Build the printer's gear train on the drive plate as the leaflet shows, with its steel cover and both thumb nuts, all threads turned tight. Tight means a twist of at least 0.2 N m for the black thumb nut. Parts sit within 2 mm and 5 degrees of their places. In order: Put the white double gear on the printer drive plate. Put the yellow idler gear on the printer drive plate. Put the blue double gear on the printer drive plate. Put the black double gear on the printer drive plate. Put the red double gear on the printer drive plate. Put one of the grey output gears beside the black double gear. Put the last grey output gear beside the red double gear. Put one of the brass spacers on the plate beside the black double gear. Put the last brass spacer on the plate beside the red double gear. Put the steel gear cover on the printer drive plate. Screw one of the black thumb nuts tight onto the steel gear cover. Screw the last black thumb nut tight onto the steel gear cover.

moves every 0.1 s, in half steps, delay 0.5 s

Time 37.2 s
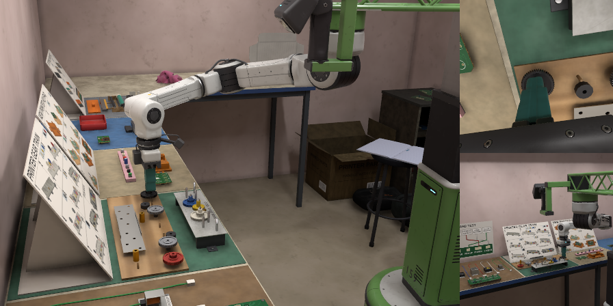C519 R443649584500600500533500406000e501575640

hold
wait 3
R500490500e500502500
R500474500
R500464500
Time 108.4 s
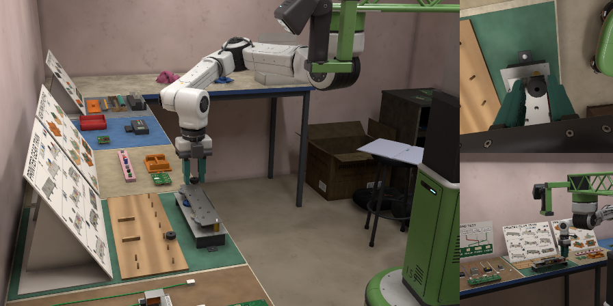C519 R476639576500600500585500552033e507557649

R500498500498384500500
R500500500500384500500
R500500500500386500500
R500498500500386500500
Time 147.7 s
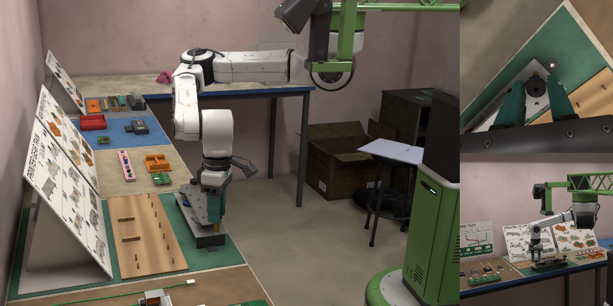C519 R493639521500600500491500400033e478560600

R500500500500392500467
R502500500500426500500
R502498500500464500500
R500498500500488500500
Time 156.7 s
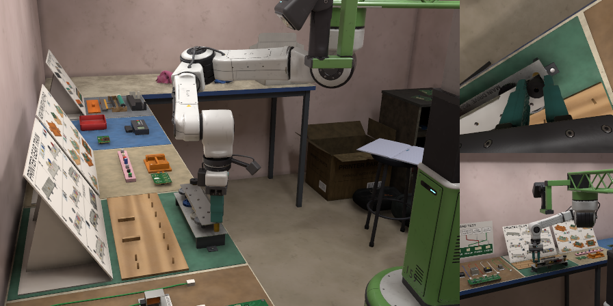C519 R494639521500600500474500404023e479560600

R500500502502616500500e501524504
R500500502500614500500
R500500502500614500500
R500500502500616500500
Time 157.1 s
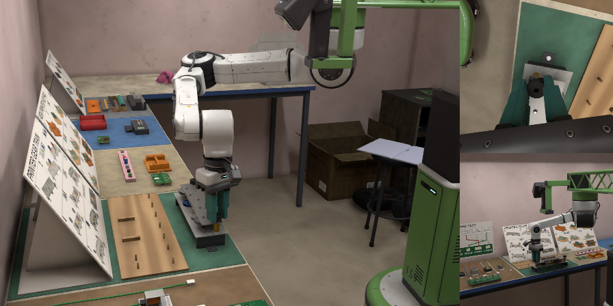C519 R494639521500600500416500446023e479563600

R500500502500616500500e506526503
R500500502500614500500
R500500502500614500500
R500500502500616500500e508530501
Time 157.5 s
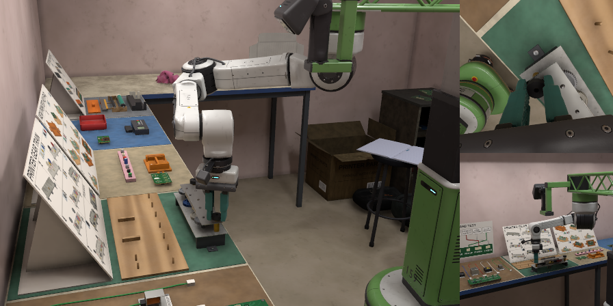C519 R493639521500600500407500536023e480569601

R500500500500616500500
R500500500500614500500
R500500500500614500500
R500500500500616500500e512538503
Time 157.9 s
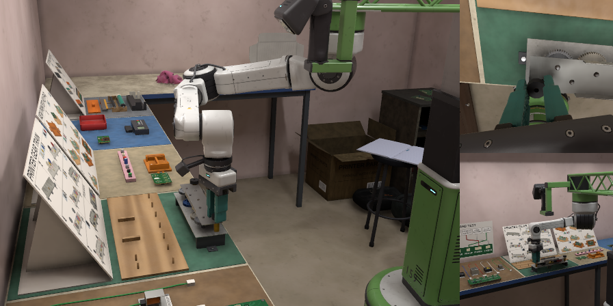C519 R493639521500600500455500589023e480572602

R500500500500608500510
R500500500500574500500
R500500500500536500500
R500500500500512500500
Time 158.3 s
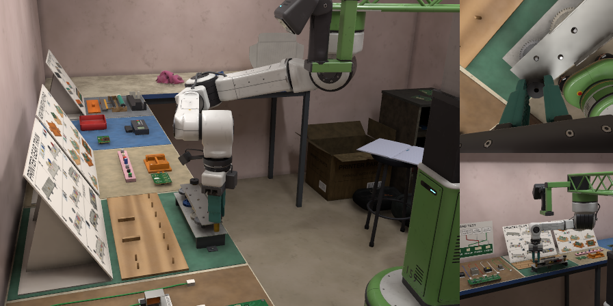C519 R493639521500600500545500589023e482580603

hold
hold
R502498500500500500500
hold
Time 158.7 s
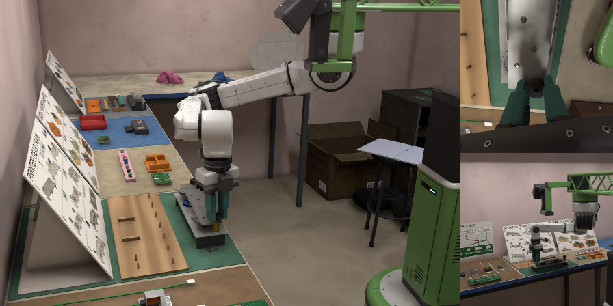C519 R493639521500600500586500552027e484585603

hold
R500500500
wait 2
R500500500500454500500
R500500500500406500500
R500498500500386500500
R500498500500386500500
R500498500500386500500
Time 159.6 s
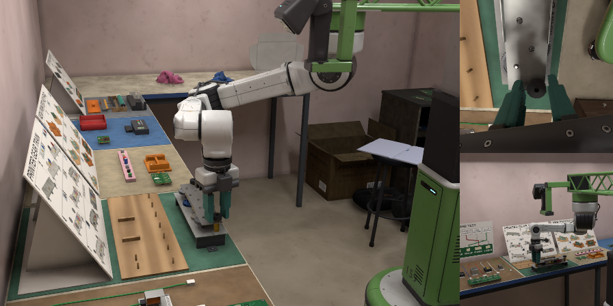C519 R493639521500600500586500550033e484586603

R500500500500386500500e494476499
R502500500500384498500
R502500500500384498500
R500498500500386500500
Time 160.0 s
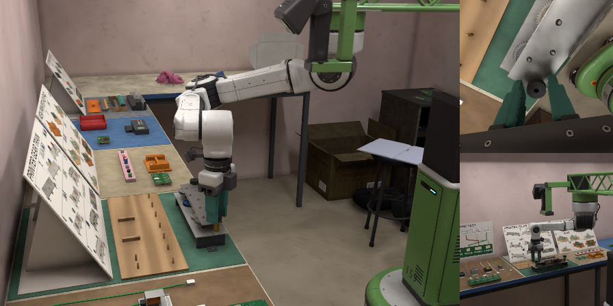C519 R493639521500600500539500592033e483580603

R500498500498386500500
R500500500500386500500
R500500500500386500500
R500500500500384498500e497482496
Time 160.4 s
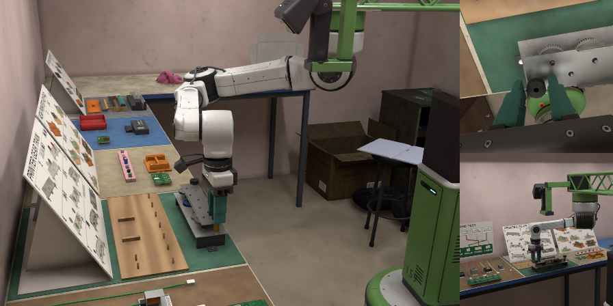C519 R494639521500600501458500591033e481574602

R500498500500384498500
R500498500500386500500
R500498500500386500500
R500500500500384500500
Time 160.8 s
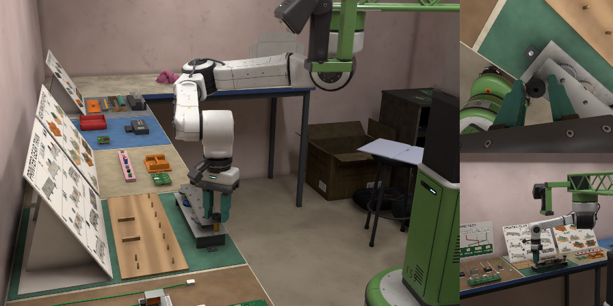C519 R494639521500600500402500520033e479567601

R500500500500384500500
R502500500500386500500e498488500
R502500500500386498500
R500498500500386498500
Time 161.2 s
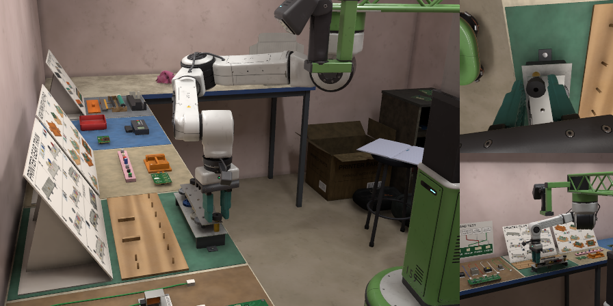C519 R493639521500600500414500449033e479564600

R498498500500384500500
R500500500500384500500
R502500500500386500500
R502498500500386500500
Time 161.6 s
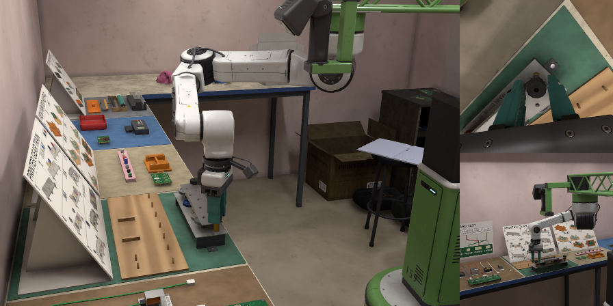C519 R494640521500600500491500400033e478560599

R500498500500392500467
R500498500500426500500
R500500500500464500500
R500500500500488500500
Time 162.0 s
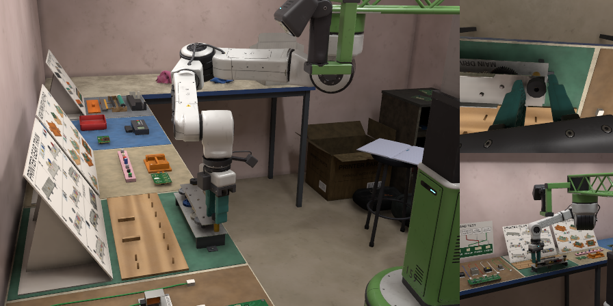C519 R493639521500600500568500427033e478556598

R500500500500496500500
hold
hold
hold
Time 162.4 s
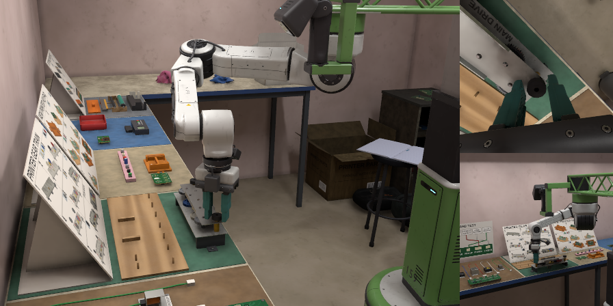C519 R494639521500600500596500473033e478554598

hold
R500500502500548500500
R500500502500594500500
R500500502502612500500
R500500500500614500500
R500500500500616500500
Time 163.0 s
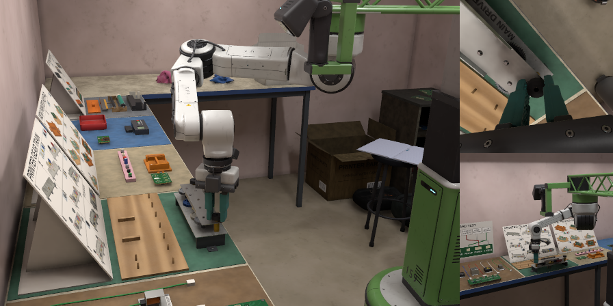C519 R494639521500600500597500475023e478554598

R500500500500616500500
R500500500500614500500e501518504
R500500500500614500500
R500500500500616500500
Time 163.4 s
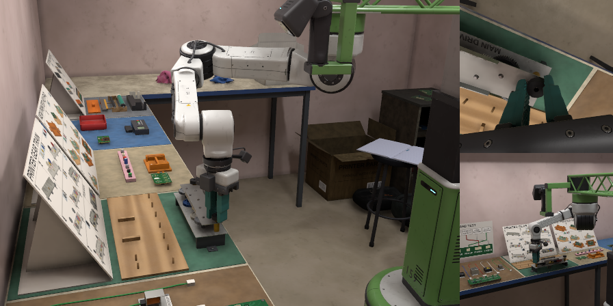C519 R493639521500600500563500422023e478556598

R500500500500616500500
R500500500500616500500
R500500500500614500500
R500500500500614500500e503522506
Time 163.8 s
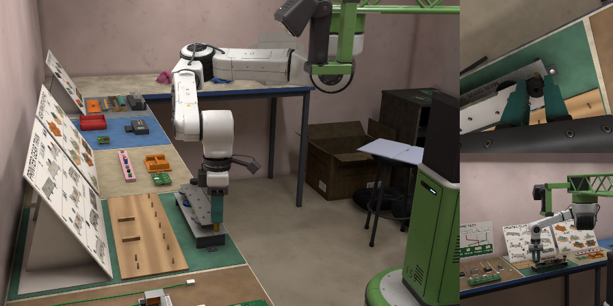C519 R493639521500600500484500401023e478559599

R500500500500616502500
R500500500500616502500
R500500500500614500500
R500500500500614500500
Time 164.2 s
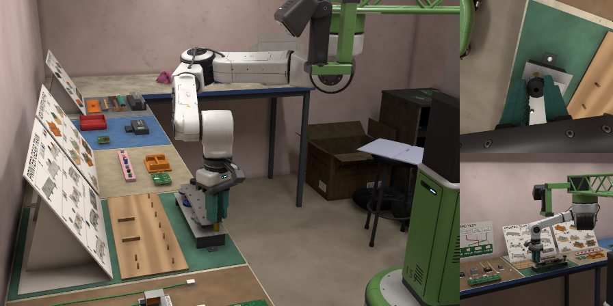C519 R494639521500600500422500437023e478560599

R500500500500616500500
R500500500500616502500
R500500500500614502500
R500500500500614500500
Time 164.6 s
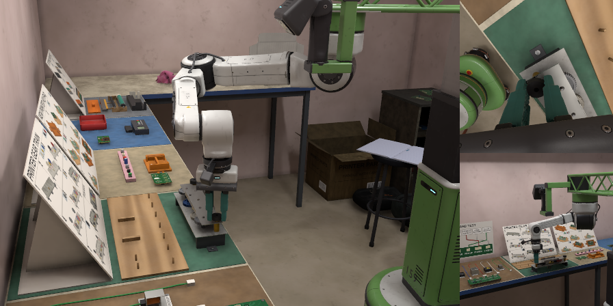C519 R494639521500600500403500526023e479565601

R500500500500616500500e506532503
R500500500500616500500
R500500500500616500500
R500500500500614500500
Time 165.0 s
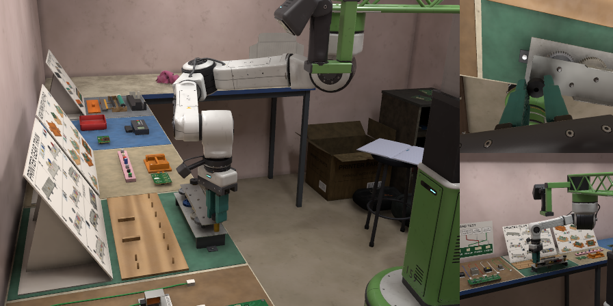C519 R494639521500600500455500589023e480569602

R500500500500608500510
R500500500500574500500
R500500500500536500500
R500500502500512500500
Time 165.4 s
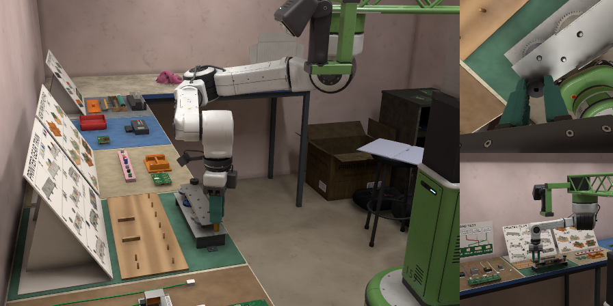C519 R494640521500600500526500596023e481574602

hold
hold
hold
R500498498500500500500
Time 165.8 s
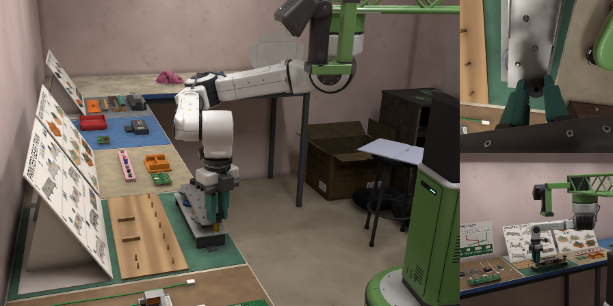C519 R493640521500600500585500553027e482579603

hold
hold
hold
R500500500500456500500
R500500500500414500500
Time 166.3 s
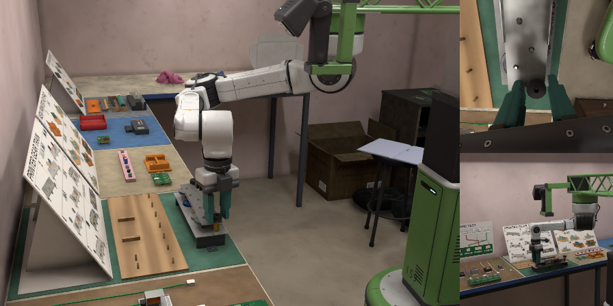C519 R493640521500600500586500550033e482579603

R502500502500396500500
R500500500500394500500
R500498500500394500500
R500498500500394500500
R500500500500394500500e496482498
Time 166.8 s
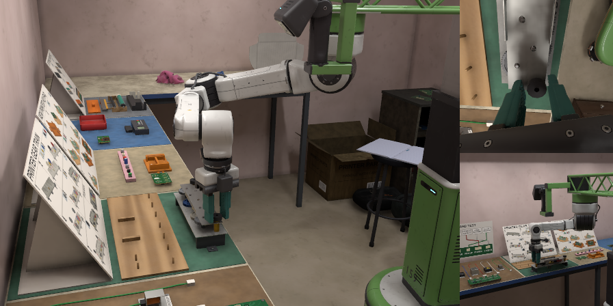C519 R493640521500600500580500560033e482578603

R500500500500392500500
R502500500500394500500
R502498500500394500500
R500498500500394500500
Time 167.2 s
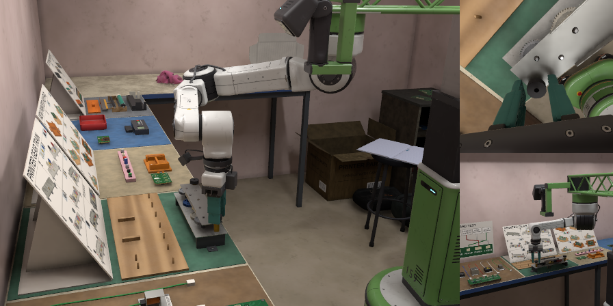C519 R493640521500600500516500599033e480572602

R500500500500394500500
R500500500500394500500e499488496
R500500500500392498500
R500498502500392498500
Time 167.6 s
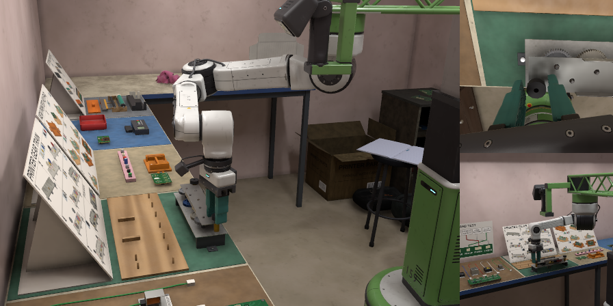C519 R494640521500600500435500576033e479567601

R500498502500394500500
R500498500500394500500
R500500500500394500500
R500500500500394500500
